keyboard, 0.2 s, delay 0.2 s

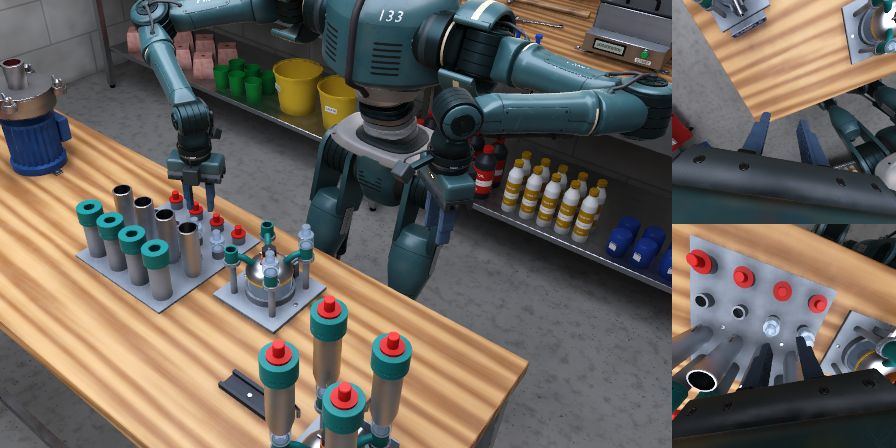R -261 830 1132, 0 100 0, 99 0 -10, 34. L 190 643 831, 0 100 0, -27 0 96, 38. Base. Camera 949, 2 61 79, 100 -4 0

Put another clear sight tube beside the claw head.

R> a2 f3 w2
